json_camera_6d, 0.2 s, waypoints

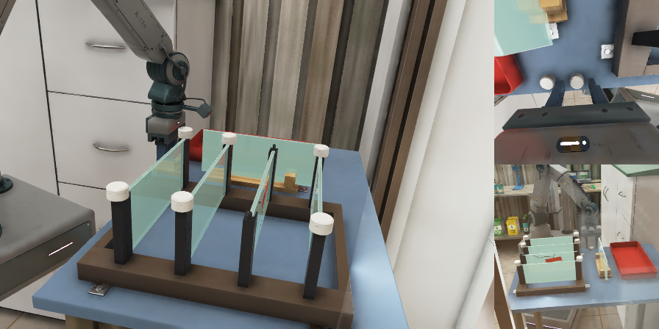R -185 3 888, -9 92 37, -18 35 -92, 46. Camera 375, 8 -92 -37
{"arm": {"position": [-0.185, 0.003, 0.888], "rotation": [0.980, 0.147, -0.131, -0.176, 0.352, -0.919], "gripper": 0.046}}

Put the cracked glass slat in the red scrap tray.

{"arm": {"position": [-0.180, -0.036, 0.870], "rotation": [0.979, 0.150, -0.139, -0.184, 0.350, -0.918], "gripper": 0.046}}
